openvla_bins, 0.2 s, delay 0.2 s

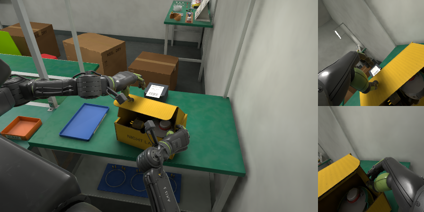R 66 92 802, -3 -19 98, 98 -19 -1, 2, tips 13 37 125, 23 56 126, 6 51 124, -10 43 56, -22 42 51. L -89 -49 786, 25 44 86, -54 80 -26, 48, tips 14 -18 124, 24 -81 125, 6 -82 125, -10 -40 66, -22 -39 59. Base. Camera 716, 4 -79 -62

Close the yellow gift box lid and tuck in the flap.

128 128 128 128 128 128 0 128 128 128 128 128 128 128 129 129 128 128 128 128 128 128 133 128 144 133 130 126 160 128 129 128 128 128 128 128 128 128 128 128 128 128 128 128 128 128 128
